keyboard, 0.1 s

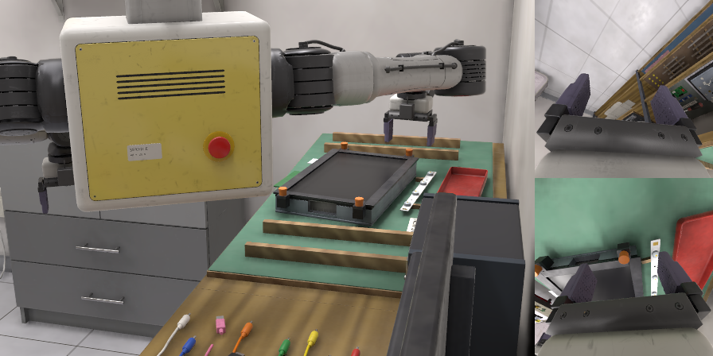R 342 480 1767, 0 100 0, 91 0 -42, 94. L -446 555 1538, 0 100 0, 98 0 21, 94. Base. Camera 586, -1 31 95, 100 2 0

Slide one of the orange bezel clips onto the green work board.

R> x40
